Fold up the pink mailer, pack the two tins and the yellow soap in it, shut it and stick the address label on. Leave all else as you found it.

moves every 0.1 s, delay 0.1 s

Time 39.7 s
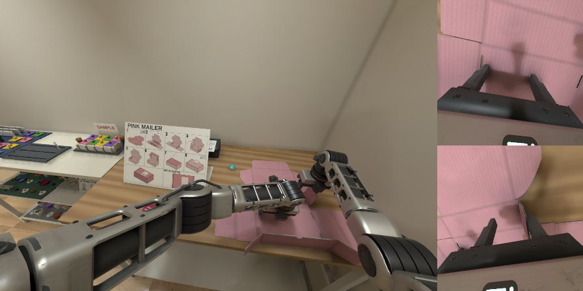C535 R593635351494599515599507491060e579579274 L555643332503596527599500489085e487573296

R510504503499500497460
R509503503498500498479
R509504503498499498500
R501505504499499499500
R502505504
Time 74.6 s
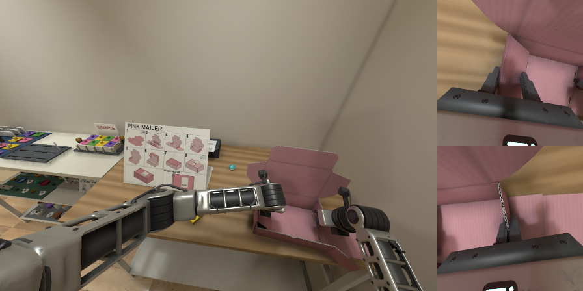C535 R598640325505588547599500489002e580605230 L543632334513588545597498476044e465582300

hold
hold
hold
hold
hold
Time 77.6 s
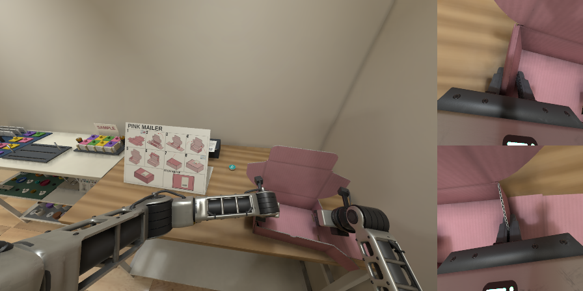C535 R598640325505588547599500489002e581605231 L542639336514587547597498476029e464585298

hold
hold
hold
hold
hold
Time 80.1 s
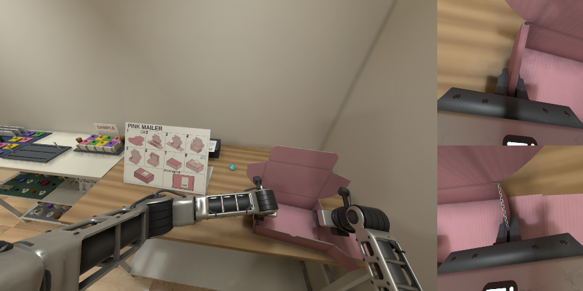C535 R598640325505588547599500489002e581605231 L539641336509590543597501477011e464585298

R499505499494499501500 L502495498e497498503
R499505499495500501500 L502490499
L502492501
hold
hold
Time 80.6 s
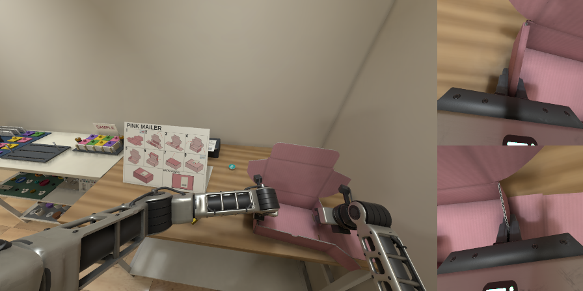C535 R597639325502590544599503489002e581604232 L539639334508590543597502477009e463583298

L502498501
hold
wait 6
L501503500
L501507500
L501509500
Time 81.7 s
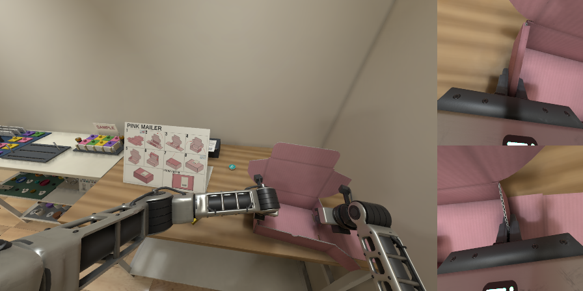C535 R597639325503590543599502489002e581604232 L539639335509590543597502477009e463584298

R499506499497499500500 L502510500
L501511500
L501514500
L501517500
L501520499
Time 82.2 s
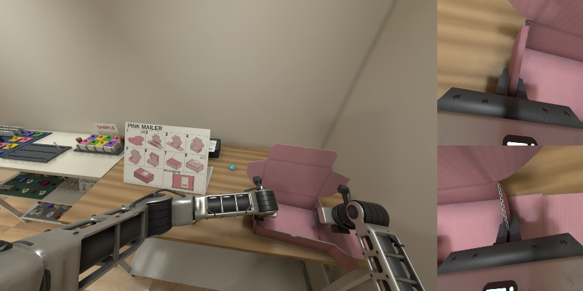C535 R598639325504590543599501489002e581604233 L539641335510589544597501476009e464584298

L501522499
L501522499
L501522499
hold
hold
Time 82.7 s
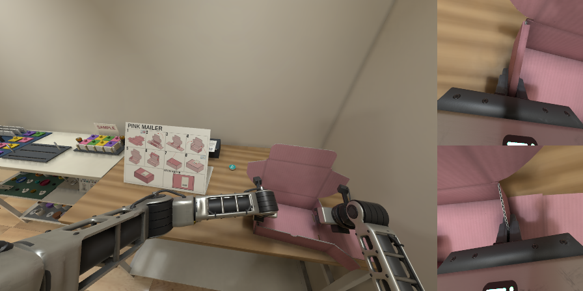C535 R598639326504590543599501489002e582604233 L539642336510589544597501476010e464585298

hold
hold
hold
hold
hold
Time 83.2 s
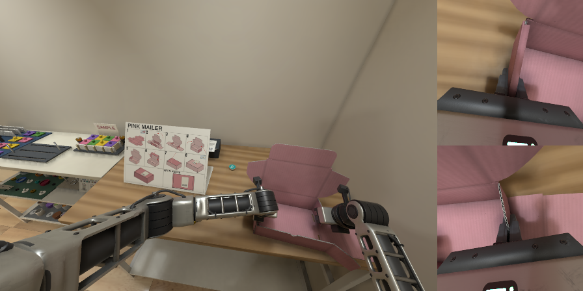C535 R598639326504590543599501489002e582604233 L539642336510589544597501476010e464585298

L501522500
hold
hold
hold
hold
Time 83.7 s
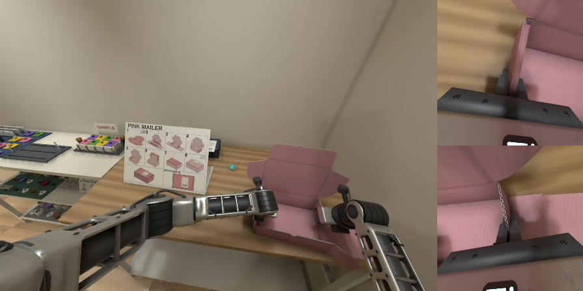C535 R598639326504590543599501489002e582604233 L540642336510589544597501476010e464585298

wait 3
R500504500498500500500 L500511500
R501502501499500500500 L501503500500500501500
R501501501 L501501500
R497501500 L498500501
R482501502 L483501499502498500500
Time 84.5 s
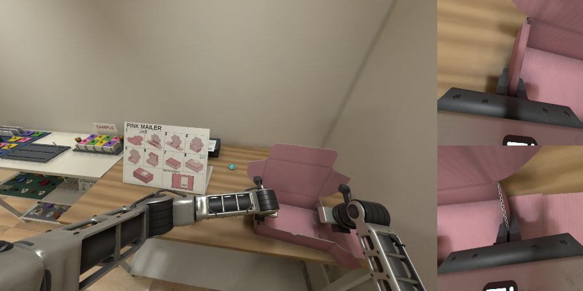C535 R597639325504590543599501489002e581604232 L539641335509590542597501477009e463584297

R467501505500499500500 L468501498502496500500e469503503
R461501506 L461501498501496500500e463502503
R460501506499498501500 L461501498501496500500e464503500
R461501506 L462501497501495500500e465503498
R461501506 L462501497501495500500e466501497
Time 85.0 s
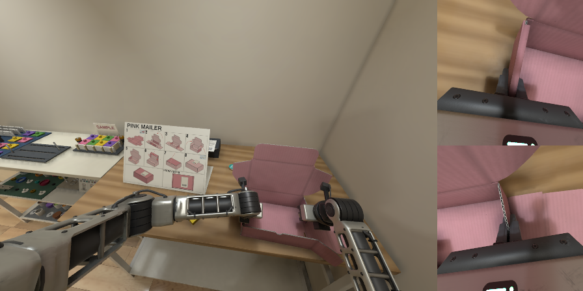C535 R580639328504590543599500490002e571606235 L521641333506590544599501484009e445586298

R460501506500498501500 L461501497501496500500
R460501506 L461501498501496500500
R461501506 L462501497500495501500
R463501506500498501500 L465501498501496501500
R477501503 L478501499501498500500
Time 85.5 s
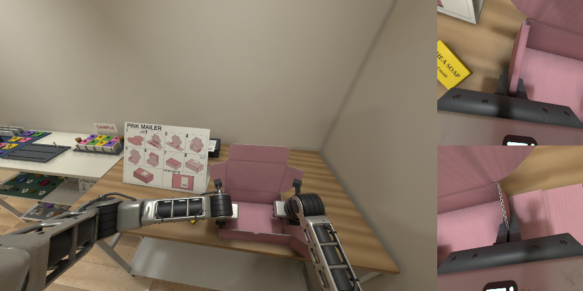C535 R558639331504590543600500491002e561607238 L501641331502590544600501492009e427585295

L492503499
R499504499498499501500 L500511500
R498506498 L500520499501500500500
L500521499
R498506498497499501500
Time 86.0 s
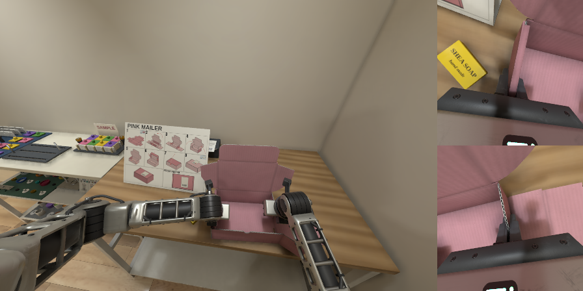C535 R555640332504590544600500492002e560607239 L497642332503589545600500494010e425586295

L500521499
hold
hold
hold
hold
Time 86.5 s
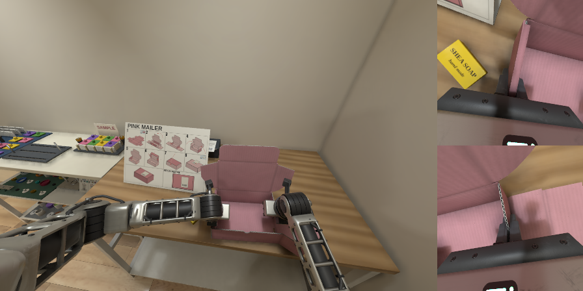C535 R555639332504590544600500492002e560607239 L497642332502590544600501494009e426585295

hold
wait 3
R490502499498499501540 L500519499501500500503
R482500500499499501540 L500518499
R470498501499498501540 L500517500
R471497505499499500523 L499516500
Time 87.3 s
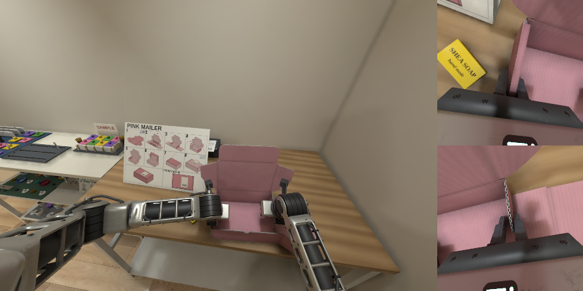C535 R549639332503590544600500493043e557607239 L498642332504590543600499493013e425585294

R472499511e492495513
R476501516e497494517
R481501520e494492519 Le502503498
R486501520
R492501514 L498517500
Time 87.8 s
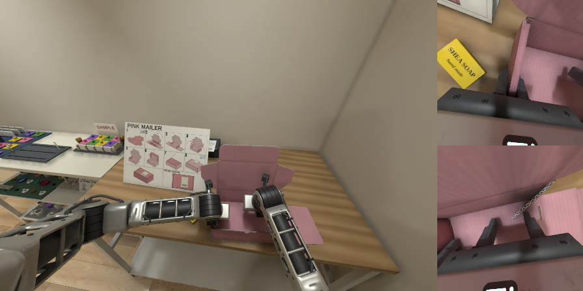C535 R536638339503590543600500493055e552603248 L497642332504590543600499493013e425585295

hold
hold
hold
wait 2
R500501501500500500500
hold
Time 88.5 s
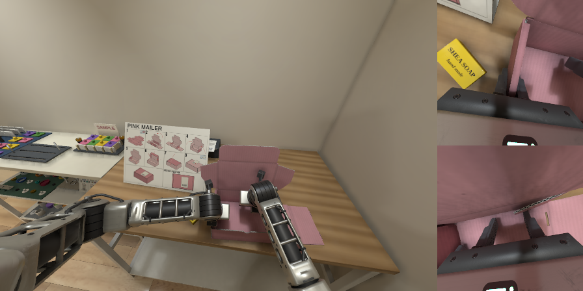C535 R534638341503590543600500493055e552603249 L497642332504590543600499493013e425585295

hold
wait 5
R515499485 L498517500503499502487
R528495468
R528480467
R520465473 L499517500
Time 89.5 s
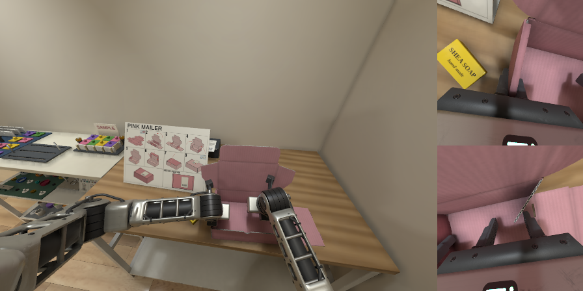C535 R543634330502590544600500494055e557607240 L497642332502590543600501493009e425585295

R514461473499500500500
R514467469498500501500
R521481463496500502500
R528494458495500503500
R532500456495500503500
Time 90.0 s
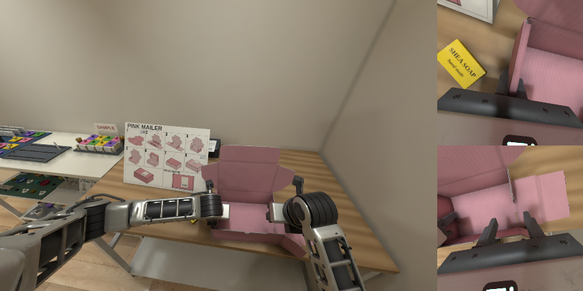C535 R554619311500591540600503494055e563609229 L497642332502590543600501493009e426585295

R532504457495500503500
R528513463496500503500
R522525471496500502500
R513540484
R506548498
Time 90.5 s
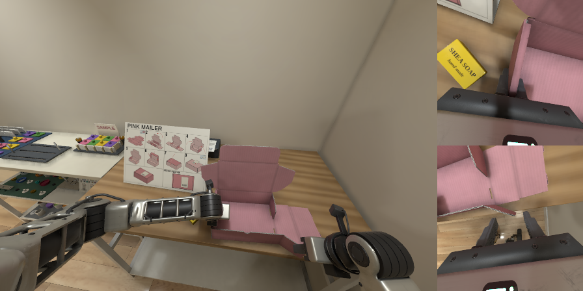C535 R566630293495594535600507494055e569608209 L497642332502590543600501493009e425585295

R511537512
R520520524
R518507534497500501500
R509500540494500501500
R494497540493500500500
